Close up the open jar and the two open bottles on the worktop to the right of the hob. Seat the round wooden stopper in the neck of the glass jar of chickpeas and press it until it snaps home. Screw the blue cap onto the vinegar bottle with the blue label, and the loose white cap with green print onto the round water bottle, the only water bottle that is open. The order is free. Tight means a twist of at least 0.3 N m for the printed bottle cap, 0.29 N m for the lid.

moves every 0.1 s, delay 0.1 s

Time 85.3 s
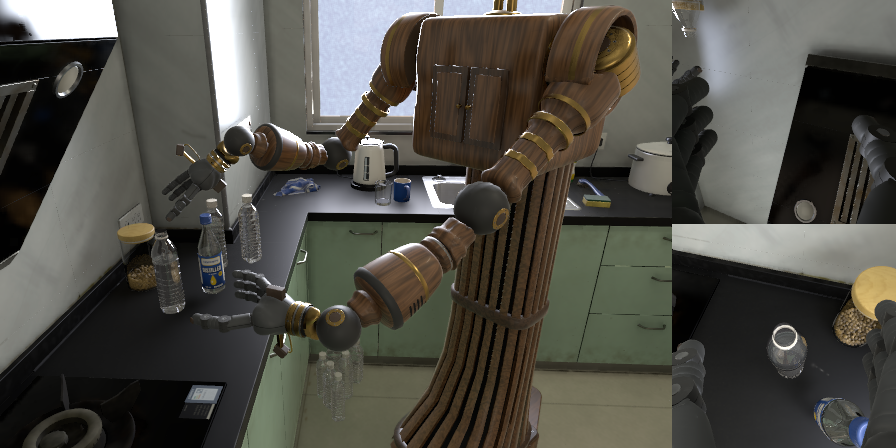C523 R395604525426564479472500596126t500425645i523575647m500573647r477574647e498589595 L445618435407500538462499407111t500565645i523436646m500436647r477437647e566579451

R509501498503494501500t500512500i500487500m500489500r500488500
R516502497505489502500m500489500r500489500
R522503495506484503500t500509499i500490499m500490499r500490499
R526504495507480505500t500507499i500489499m500490499r500489499
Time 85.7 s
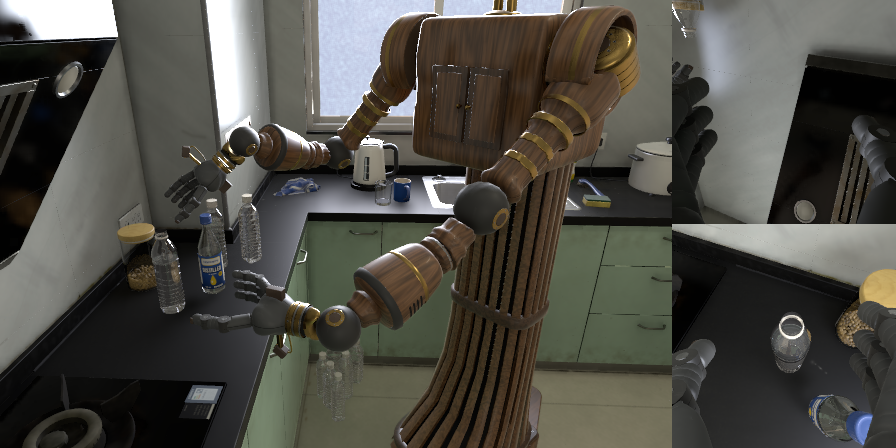C523 R401604524428564473461494592108t500435646i523562647m500562647r477562647e500589598 L445618435407500538462499407111t500565645i523436646m500436647r477437647e566579451

R528506495507478505500t500507500i500488500m500489500r500489500
R529510496508478504500t500507500i500488500m500488500r500488500
R531514497510478504500t500507500i500487500m500488500r500487500
R531518499512479502500t500508500i500488500m500488500r500488500
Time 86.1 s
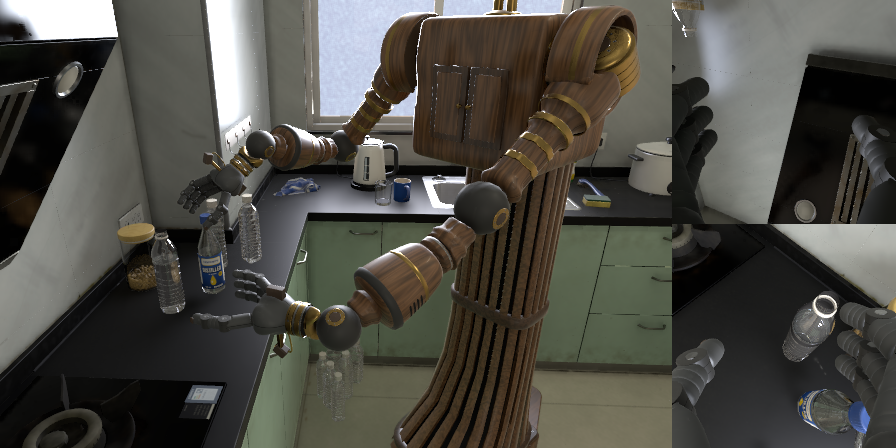C523 R413608522435563458434480572088t500443645i523548646m500548647r477548647e505587610 L445618435407500538462499407111t500565645i523436646m500436647r477437647e566579451

R530521502514480500500t500509500i500495500m500490500r500495500
R528523505516482498500t500510499i500495500m500495500r500495500
R524523508518483497500t500510500i500496500m500496500r500496500
R520522509518484495500t500511500i500496500
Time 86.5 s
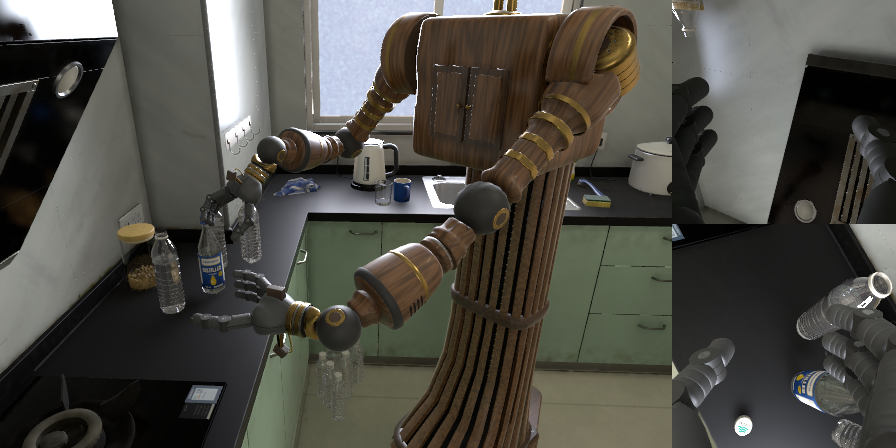C523 R427618523448574457416467543068t500452645i523539646m500538647r477539646e509586616 L445618435407500538462499407111t500565645i523436646m500436647r477437647e566579451

R516521510519485494500t500501500i500499500r500499500
R514519512519484494500t500509499i500493499m500494499r500493499
R513517513518484493500t500505500i500499500m500499500r500499500
R512516514517484493500t500510499i500495500m500496500r500495500
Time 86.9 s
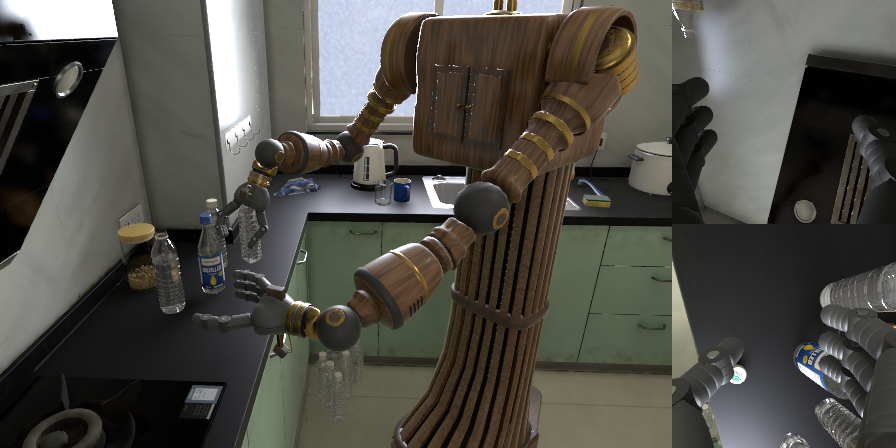C523 R434628528464588469407466511057t500459645i523535646m500534646r477534646e509588612 L445618435407500538462499407111t500565645i523436646m500436647r477437647e566579451

R511515516517483492500t500502500i500502500m500502500r500502500
R511515517516483491500i500502500m500502500r500502500
R511515518514483491500t500498500
R511516520513483490500
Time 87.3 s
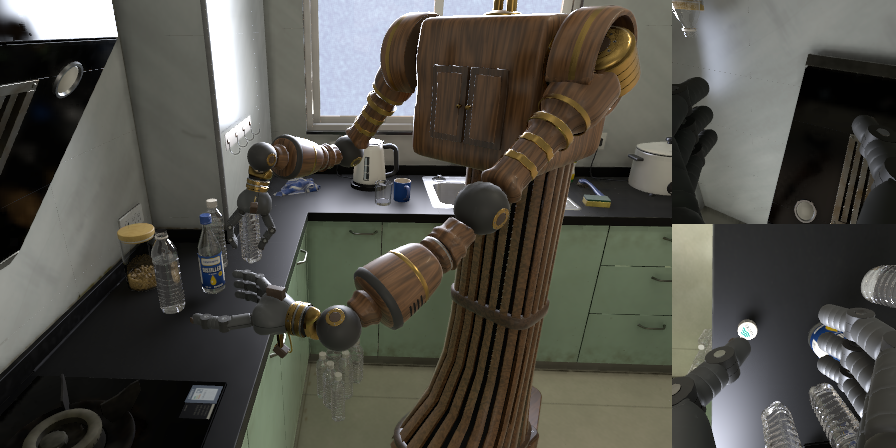C523 R440635536482597485404479479053t500464645i523535646m500535646r477535646e508591607 L445618435407500538462499407111t500565645i523436646m500436647r477437647e566579451

R511517521512483490500
R510517518509486491500
R507515513506491494500
R504511507503495497500
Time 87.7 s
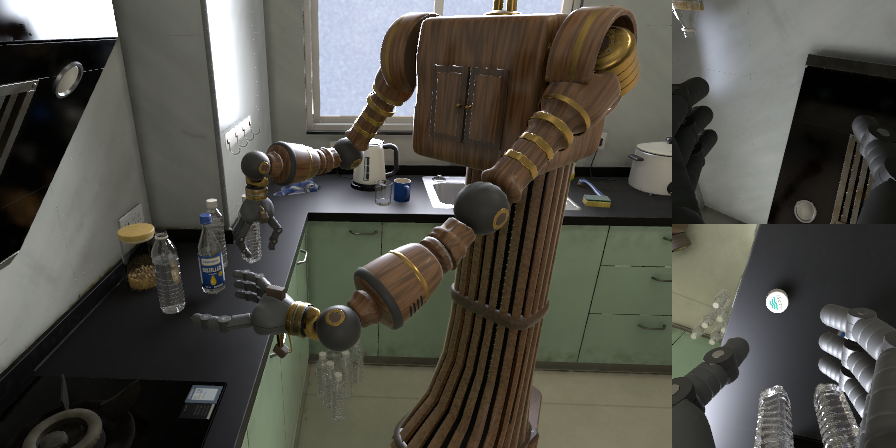C523 R444643544498600498410497456055t500463645i523536646m500535646r477536646e508592604 L445618435407500538462499407111t500565645i523436646m500436647r477437647e566579451

R502505503501498499500
hold
hold
hold
R500504500e500505498 L500504500e500505500
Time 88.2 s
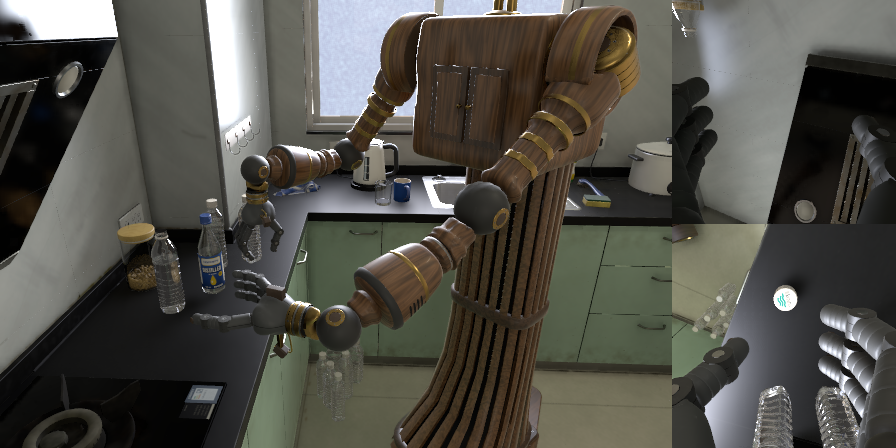C523 R445645546499600500412499453055t500463645i523536646m500536646r477536646e509592604 L445618435407500538462499407111t500565645i523436646m500436647r477437647e566579451

R500512500e500514498 L500513500e500513500
R500520500e500520498 L500521500e499518499
R500524500e501522498 L500524500e496515496
R500525500e501522497 L500524500e494510494
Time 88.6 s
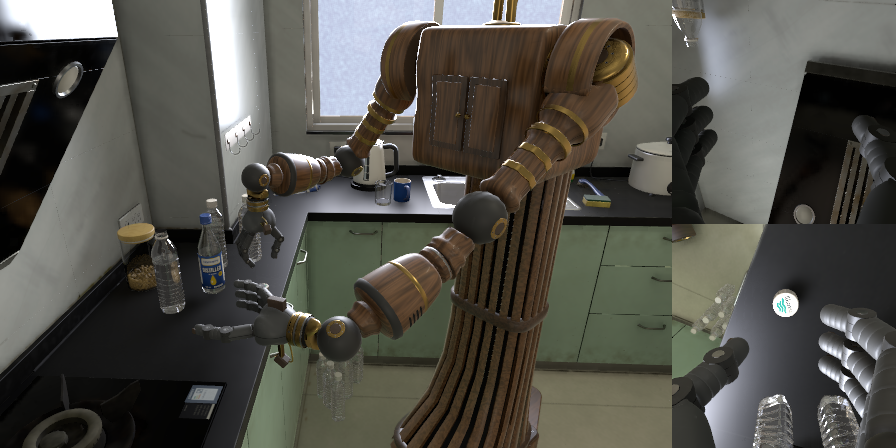C523 R445652546499600500412500453055t500463645i523536646m500536646r477536646e509597603 L446625435407500538462500407111t500565645i523436646m500436647r477437647e565583451

R500521500e500520498 L500520500e497515497
R501517500500500500500e499519499 L500519500e500520500
R501513500e498519501 L500515500e505528505
R500507500e498512501 L500507500e506524507
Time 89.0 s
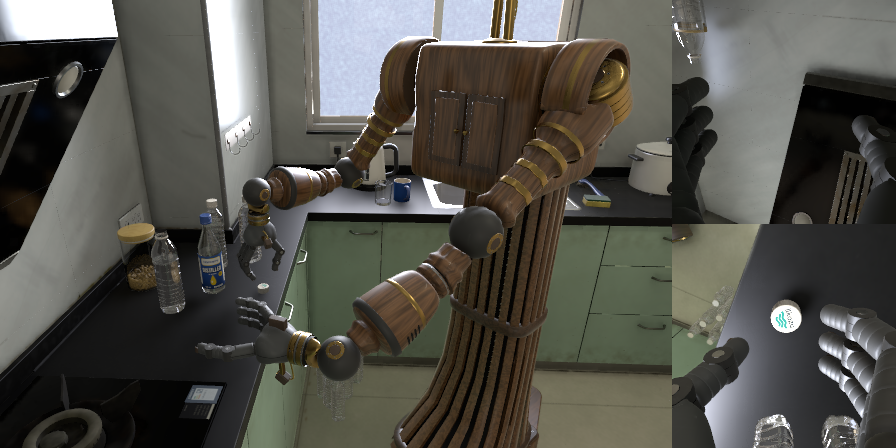C523 R445661546500600500412500453055t500463645i523536646m500536646r477536646e509607603 L445634435407500538462499407111t500565645i523436646m500436647r477437647e564590449

hold
hold
hold
hold
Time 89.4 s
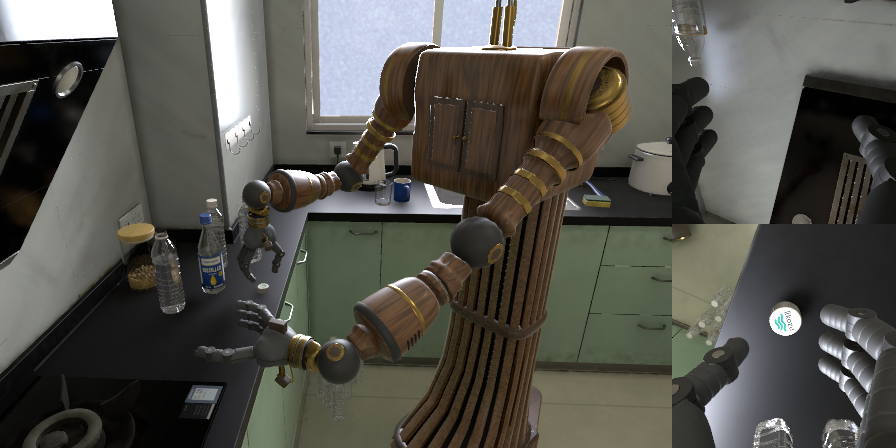C523 R445662546500600500412500453055t500463645i523536646m500536646r477536646e508610603 L445635435407500538462499407111t500565645i523436646m500436647r477437647e566596451

R500508500t500502500i500498500m500498500r500498500
R500517500t500505500i500495500m500495500r500495500
R501523500
R501524501t500504500i500496500m500496500r500496500
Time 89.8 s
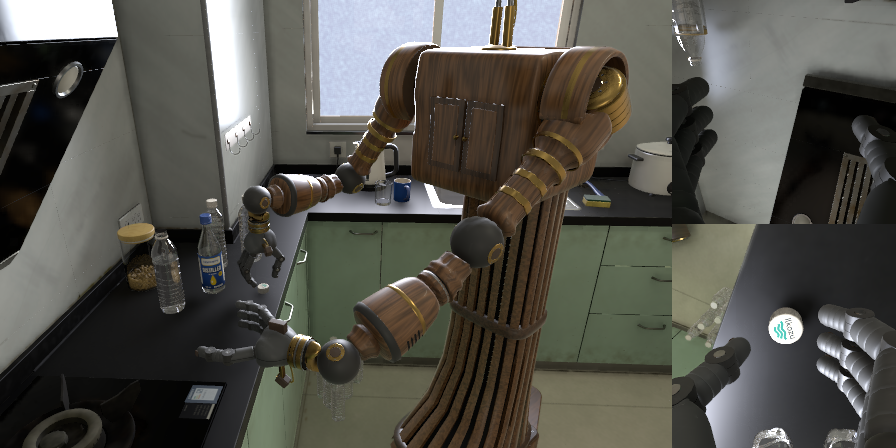C523 R445667545500600500412500453050t500465645i523533646m500533647r477533646e510611602 L445635435407500538462499407111t500565645i523436646m500436647r477437647e566596451

R501519500t500506499i500497500m500497500r500497500
R500512500t500502500m500499500
R500506500t500507499i500497500m500496500r500497500
Rt500499500i500500501m500500501r500500501
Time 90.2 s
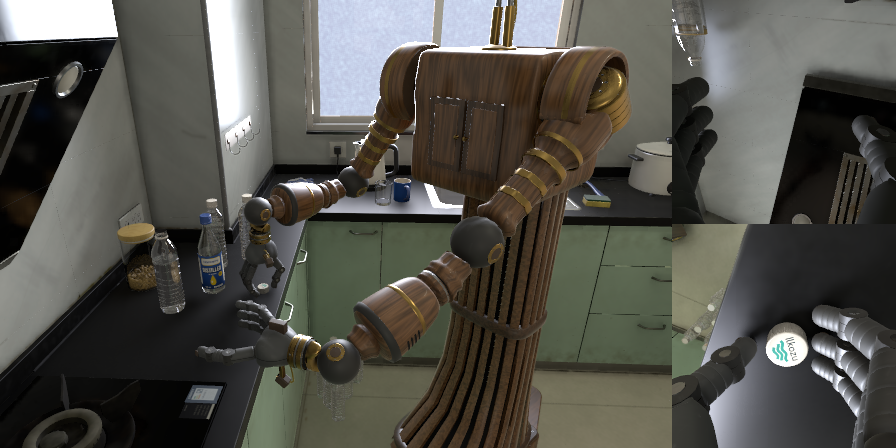C523 R445675545500600500412500453043t500469644i523530646m500529646r477530646e512613599 L445635435407500538462499407111t500565645i523436646m500436647r477437647e566596451

Rt500499501
hold
Rt500503500i500496500m500496500r500496500
Rt500505500i500495500m500495500r500495500
Rr500494500
Rt500505500i500495500m500494500r500494500
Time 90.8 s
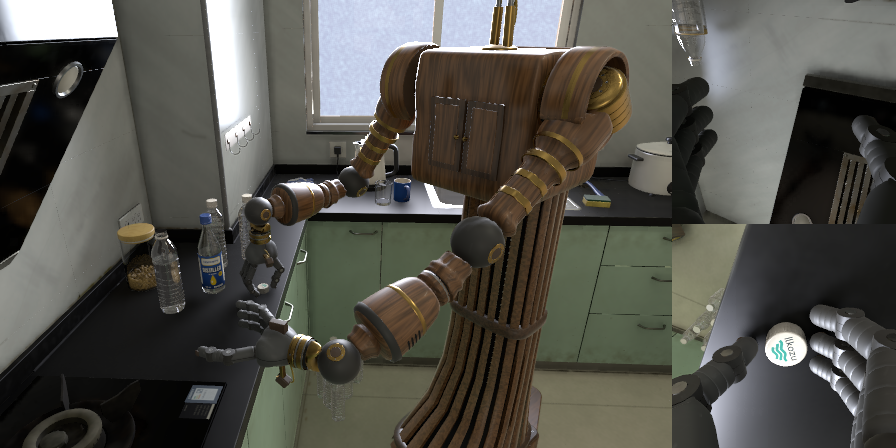C523 R445674545499600500412499453039t500471645i523528647m500528647r477527647e512613599 L446635435407500538462499407111t500565645i523436646m500436647r477437647e566596451

Rt500505500i500495500m500495500r500494500
Rt500505500i500495500m500495500r500494500
R501502501500500499500t500505500i500495500m500494500r500494500
Rt500505500i500495500r500494500
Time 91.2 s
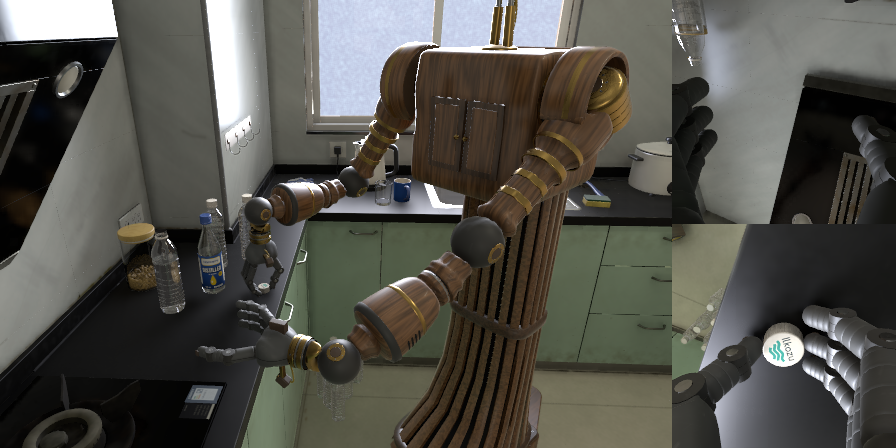C523 R445674545499600500412499453031t500474645i523522647m500523647r477521647e512613599 L446635435407500538462499407111t500565645i523436646m500436647r477437647e566596451

Rt500499500i500495500m500499500r500494500
Rt500499500i500495500r500494500
Ri500495500r500494500
Ri500495500r500494500
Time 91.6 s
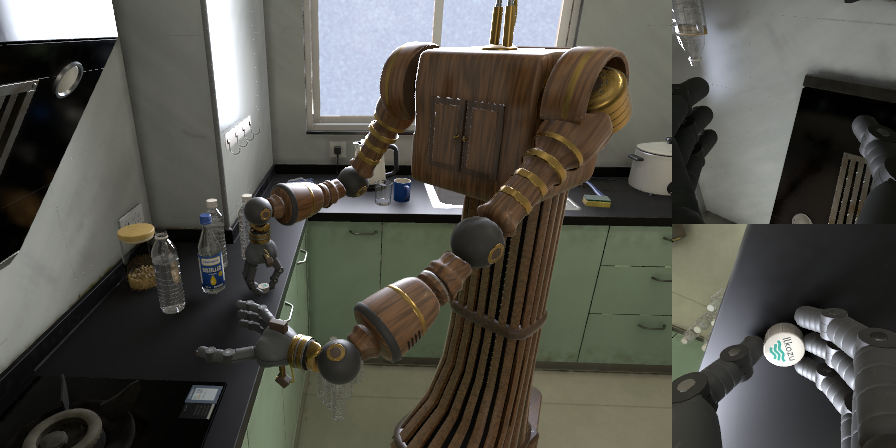C523 R445674545500600500412500453030t500475645i523517647m500523647r477515647e512613600 L446635435407500538462499407111t500565645i523436646m500436647r477437647e566596451

Ri500495500r500494500
Ri500495500r500494500
Ri500495500r500494500
Ri500494500
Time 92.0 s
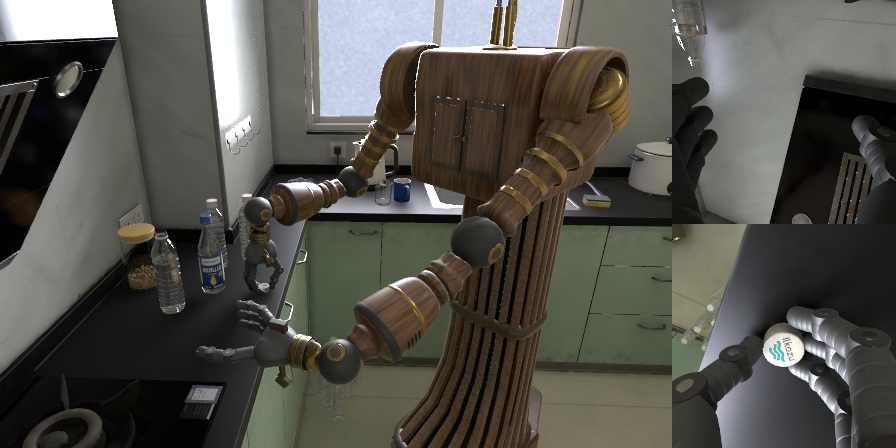C523 R445674545499600500412500453030t500475645i523511647m500523647r477509647e512613599 L446635435407500538462499407111t500565645i523436646m500436647r477437647e566596451

Ri500494500
Rt500504499i500499499m500497499r500497499
Rt500508498i500499499m500495499r500495498
Rt500511497i500498498m500494498r500494497
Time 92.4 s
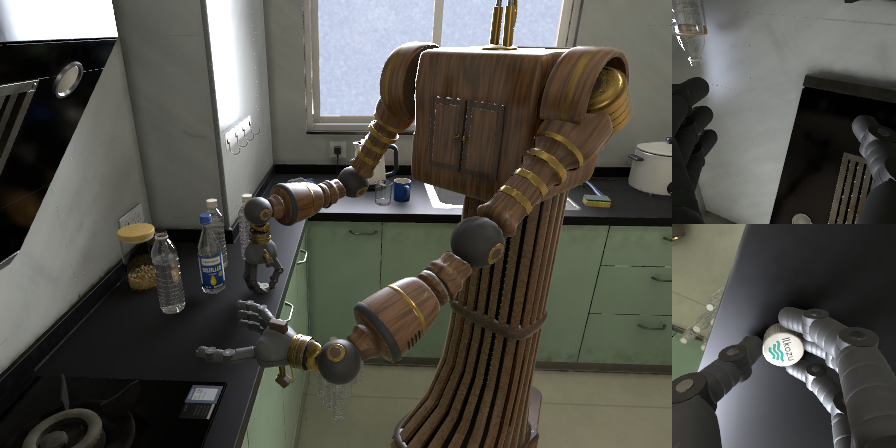C523 R445674545499600500412499453030t500475645i523505647m500523647r477507647e512613599 L445635435407500538462499407111t500565645i523436646m500436647r477437647e566596451

hold
Rt500510497m500492498r500494498
Rr500495498
hold
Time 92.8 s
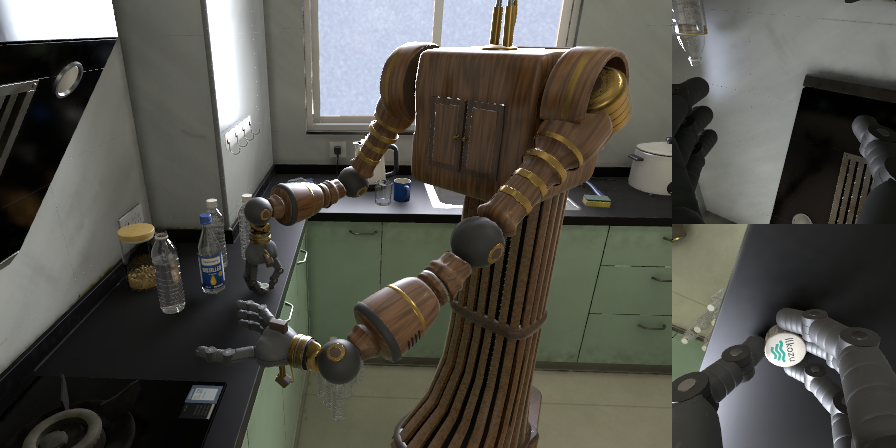C523 R445674545500600500412500453028t500478645i523504645m500523647r477506646e512613599 L445635435407500538462499407111t500565645i523436646m500436647r477437647e566596451

hold
R499493499501497500500
R496484497501493501500
R492476493500486502500t500505499i500501501m500493499r500497499
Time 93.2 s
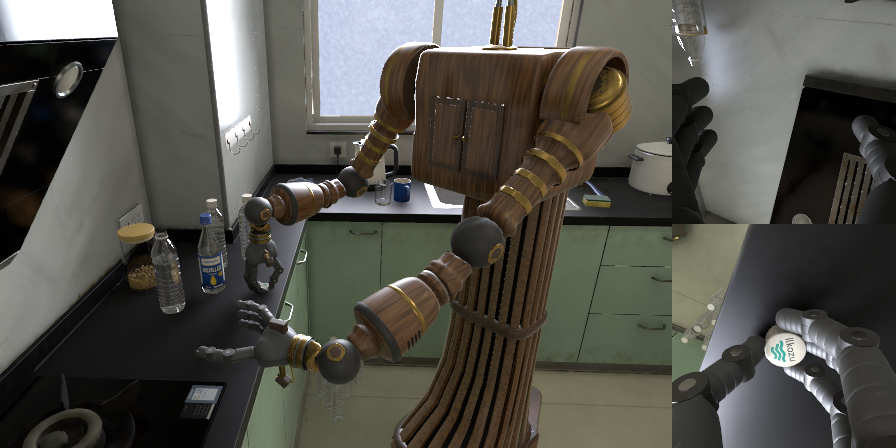C523 R445673545500600500413500451027t500478645i523504645m500523647r477506647e512613599 L445635435407500538462499407111t500565645i523436646m500436647r477437647e566596451

R490473490500481502500i500501500m500493498
R488471488501478502500
R487471486502476502500t500506498
R487471484502475502500
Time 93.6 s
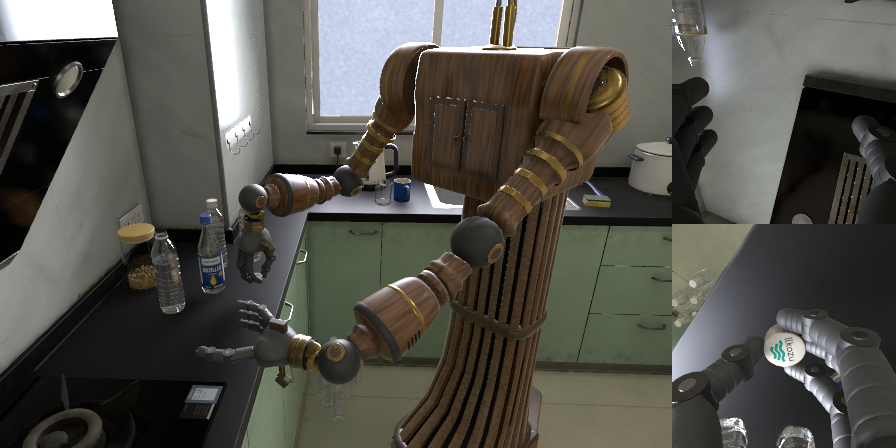C523 R440662541496600500429498430028t500477645i523504645m500522647r477506647e507612597 L445635435407500538462499407111t500565645i523436646m500436647r477437647e566596451

R487470482502475502500
R486468481503475502500
R485467481503475502500
R483466481502476502500
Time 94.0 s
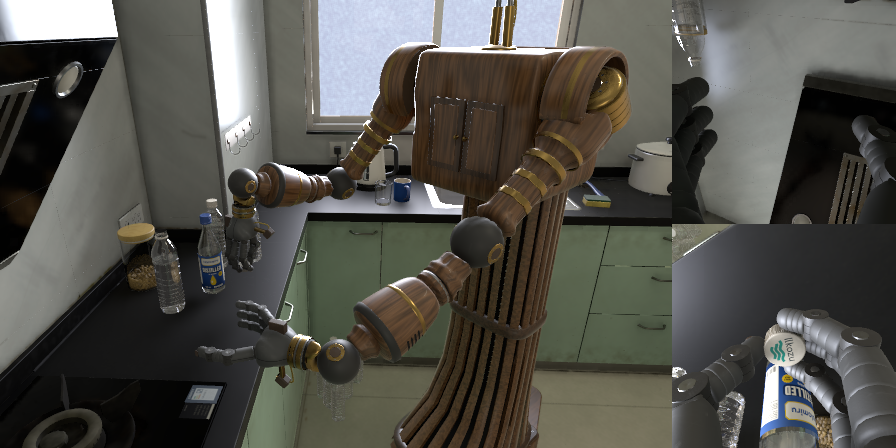C523 R434648533492600502461499408028t500477645i523505645m500522647r477506647e501611587 L445635435407500538462499407111t500565645i523436646m500436647r477437647e566596451

R482466482501476503500
R481467484501475503500
R481468486501475504500
R480470489500476504500
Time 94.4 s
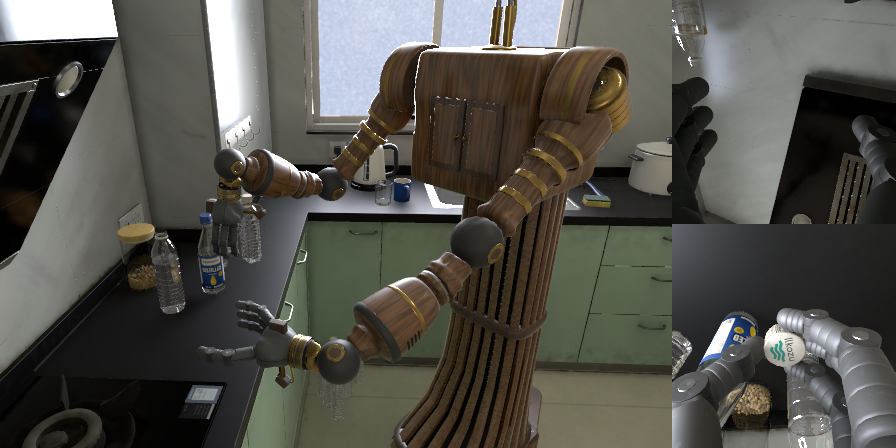C523 R426633525488599500499500400028t500477645i523505645m500522647r477506647e494607577 L445635435407500538462499407111t500565645i523436646m500436647r477437647e566596451

R480471490500476504500
R480472492501475504500
R480474494501475503500
R480475495501475503500
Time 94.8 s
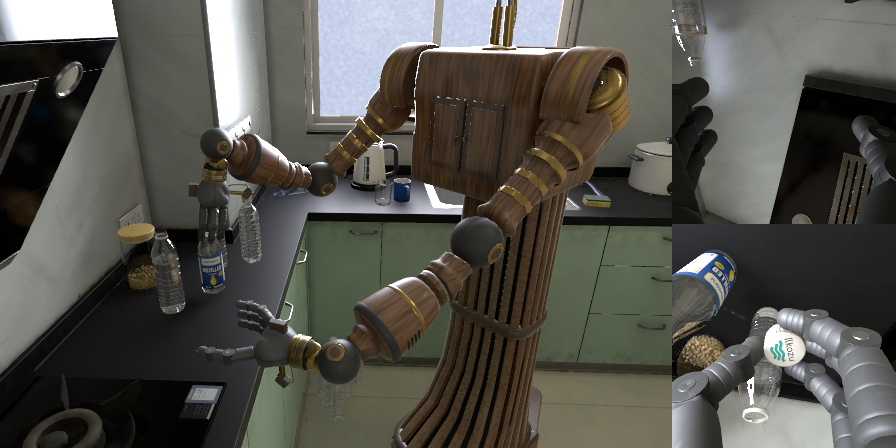C523 R417620520483598496536502407028t500477645i523505645m500522647r477506647e487601571 L445635435407500538462499407111t500565645i523436646m500436647r477437647e566596451

R479476497502475502500
R478478499502475501500
R477480500502476500500
R475484502503476499500t500508498i500499500m500492498
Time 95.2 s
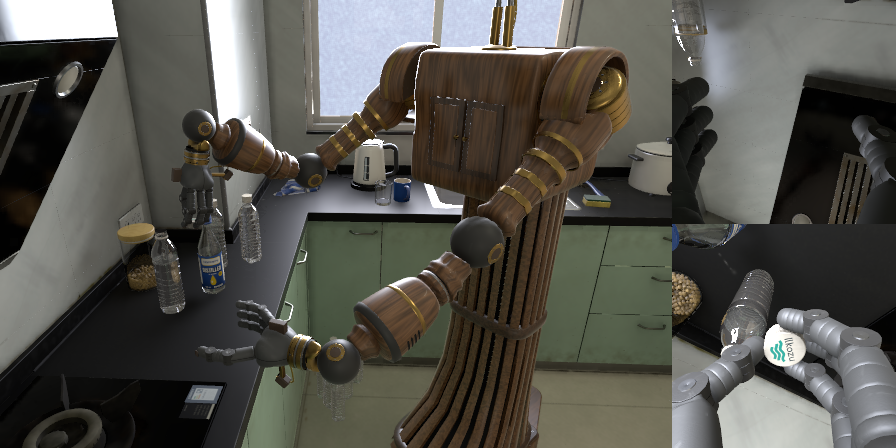C523 R407610519483598491569505427028t500477645i523505645m500522647r477506647e479593567 L445635435407500538462499407111t500565645i523436646m500436647r477437647e566596451

R474488503504475498500t500509497r500496498
R475492503504476497500
R476495502504476496500r500495498
R479498503505476497500i500499500m500491498
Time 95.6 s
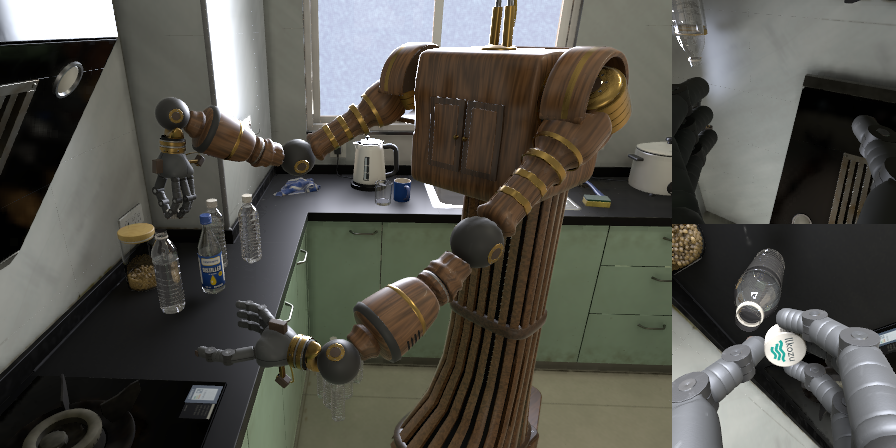C523 R396604520491599491591505458027t500478645i523504645m500523647r477506647e471581560 L445635435407500538462499407111t500565645i523436646m500436647r477437647e566596451

R482501503505476497500
R486504502505477497500
R490505502505479498500
R493508502503484499500
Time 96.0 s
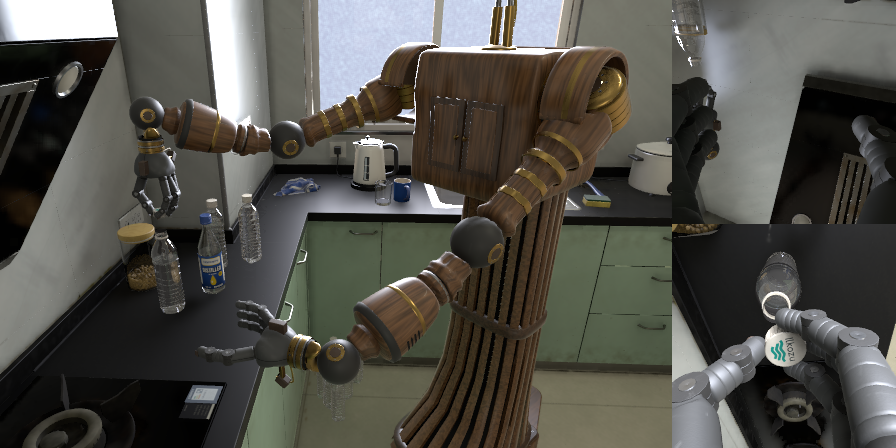C523 R388605521499600497600501494027t500478645i523503645m500523647r477505647e466568552 L445635435407500538462499407111t500565645i523436646m500436647r477437647e566596451

R496508501502489500500
R498505501t500505498i500501500m500492497r500498499
hold
R501500500500500500500
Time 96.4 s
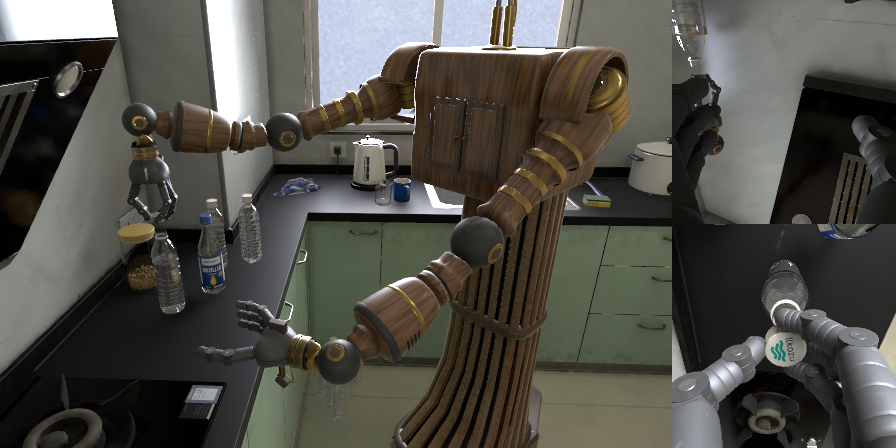C523 R385608522500600500599500512027t500478645i523503645m500523647r477506647e465563550 L445635435407500538462499407111t500565645i523436646m500436647r477437647e566596451

Rm500493498
hold
R500502500
R500504501
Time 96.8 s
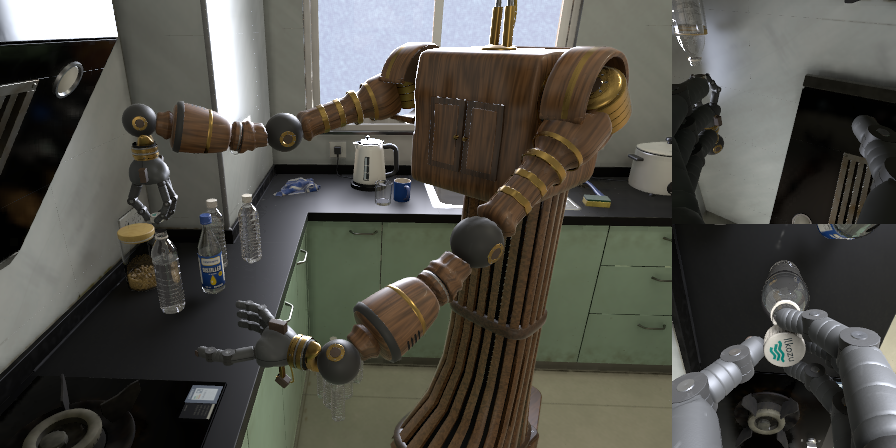C523 R386608522500600500599499512027t500477644i523504645m500522646r477506647e465563550 L445635435407500538462499407111t500565645i523436646m500436647r477437647e566596451

R501505501
R501505501
R501505500
R501505500
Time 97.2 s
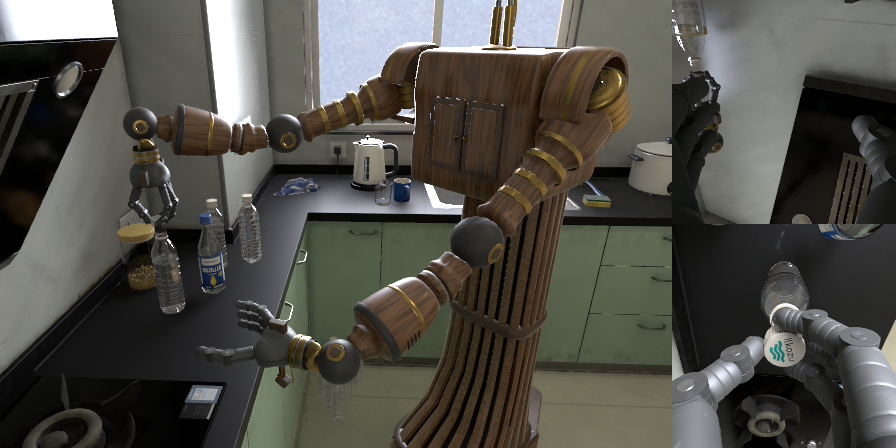C523 R386611522500600500599500512027t500477644i523504645m500522646r477506647e466564550 L445635435407500538462499407111t500565645i523436646m500436647r477437647e566596451

R501505500
R500505501
R500505501500499500500
R501505500
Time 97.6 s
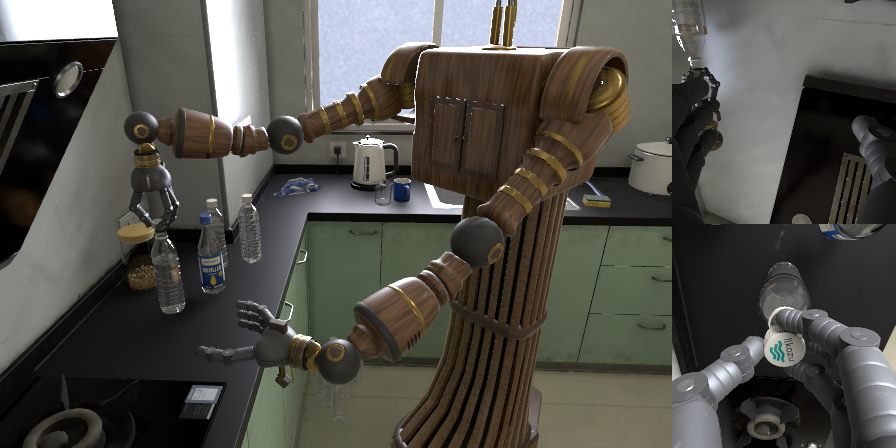C523 R386613522501600500599499512027t500477644i523504645m500522646r477506647e466565550 L445635435407500538462499407111t500565645i523436646m500436647r477437647e566596451

R501505500
R500505500
R500505500
R500504500
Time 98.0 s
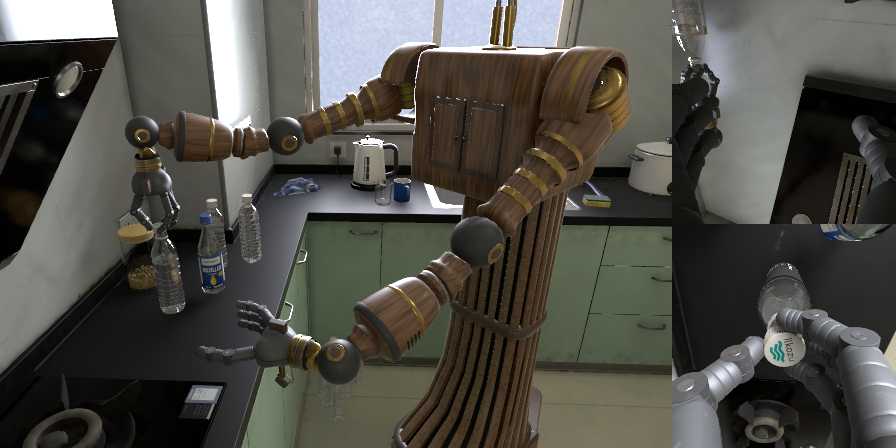C523 R386616522501600500599499512027t500477644i523504645m500522646r477506647e466566550 L445635435407500538462499407111t500565645i523436646m500436647r477437647e566596451

R500506501
R500507501t500508498r500497499
R500500500t500510498i500499500m500492499r500496499
Rm500492499
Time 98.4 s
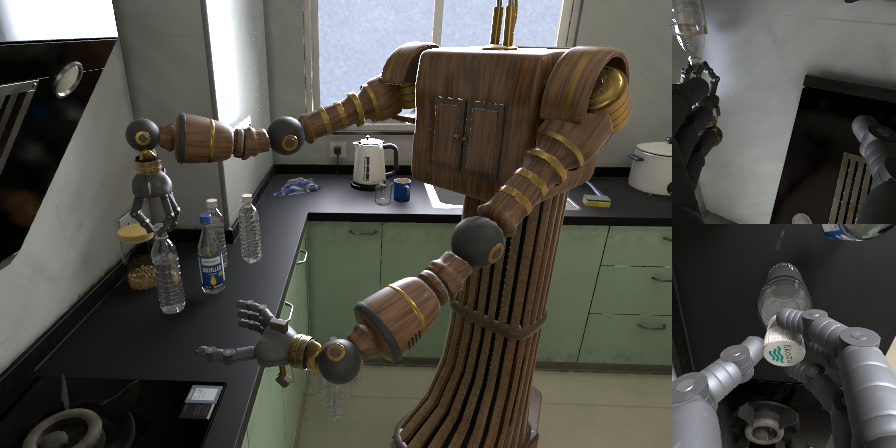C523 R386617522500600500599500512027t500477644i523504645m500522646r477505646e466566550 L446635435407500538462499407111t500565645i523436646m500436647r477437647e566596451

Rr500497499
Rm500490498
hold
hold
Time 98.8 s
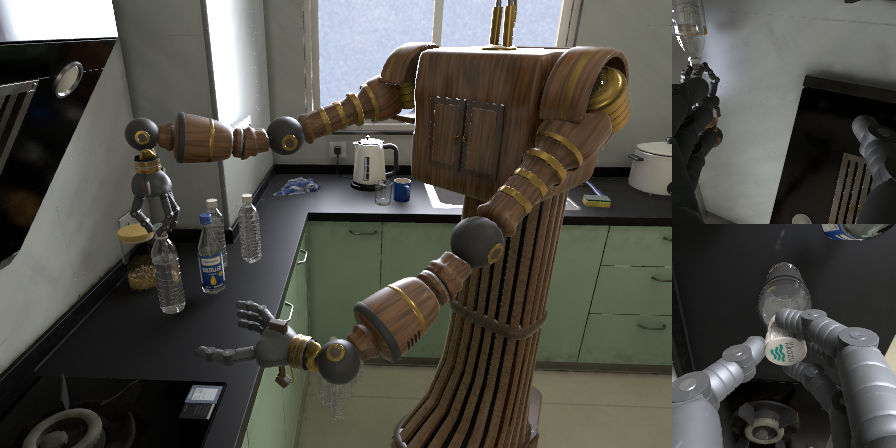C523 R386616522501600500599499512027t500478645i523503645m500523647r477505647e466566550 L445635435407500538462499407111t500565645i523436646m500436647r477437647e566596451

hold
R501502501
R502503501500501500500
R501504501500509500500
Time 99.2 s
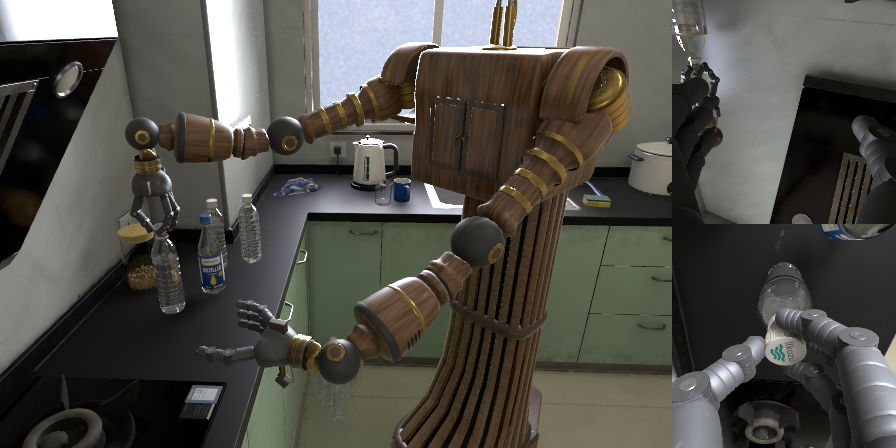C523 R386616522500600500599499513027t500478645i523503645m500522647r477505647e466566550 L445635435407500538462499407111t500565645i523436646m500436647r477437647e566596451

R500504501500519500500
R500504500500527500500
R500501500500532500500t500506498m500490497r500497498
R501501500500534500500t500507498
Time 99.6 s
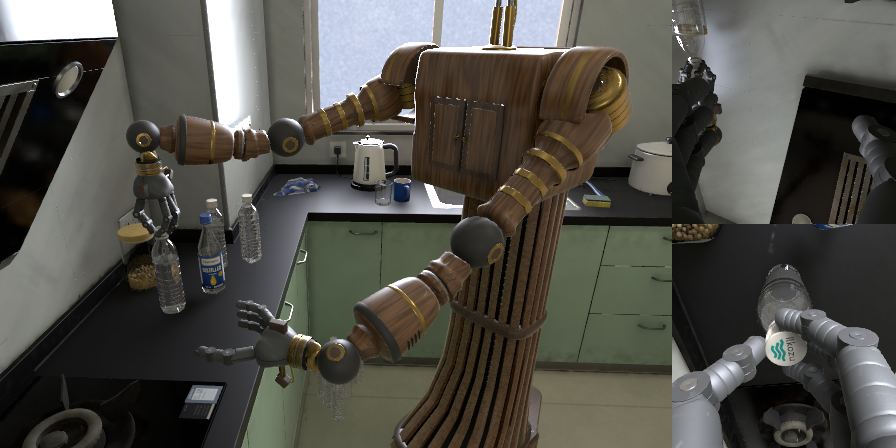C523 R386618522501600500599500487027t500478645i523503645m500523647r477504646e466567550 L445635435407500538462499407111t500565645i523436646m500436647r477437647e566596451

R500502500500535501500t500508497
R500502500500535501500
R500503501500534500500m500489497
R500503501501534499500
